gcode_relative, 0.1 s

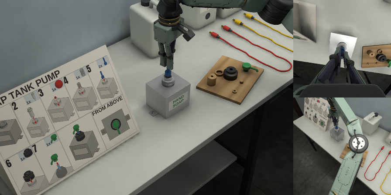R 708 388 184, 0 0 -100, 17 -99 0, 6. Camera -77 1159 1001, 57 -49 -66, -66 -75 -2

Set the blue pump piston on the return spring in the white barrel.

G91 G1 X-0.8 Y0.1 Z-6.3 A0.0 B0.0 C0.0 S4.0
